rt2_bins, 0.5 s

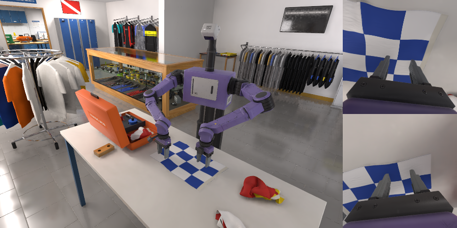R 547 -64 53, -1 0 -100, -28 -96 0, 54. L 487 179 54, 1 0 -100, 28 96 0, 54. Base. Camera 1374 487 776, -78 -47 -41, -52 85 2

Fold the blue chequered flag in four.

0 149 174 128 128 128 128 109 72 101 128 128 128 128 110 128 128 128
